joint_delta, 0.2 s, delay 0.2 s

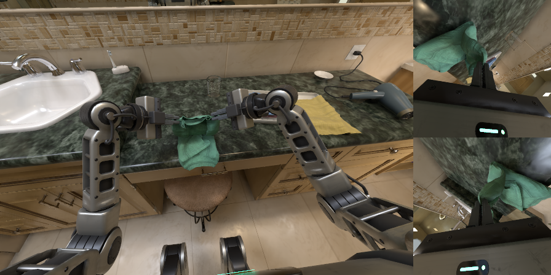R joints 27 24 -20 114 -125 75 103, 493 -78 120, 48 66 -58, -69 -13 -71, 4. L joints 20 2 -8 118 -144 89 95, 487 59 120, 54 -62 -58, 70 -6 71, 3. Torso joints 316. Base. Head -6 48. Camera 118 -8 432, 67 -7 -74, -10 -99 0

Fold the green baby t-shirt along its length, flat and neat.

R535485490446504506494499 L535501506447510500494499 B500500500
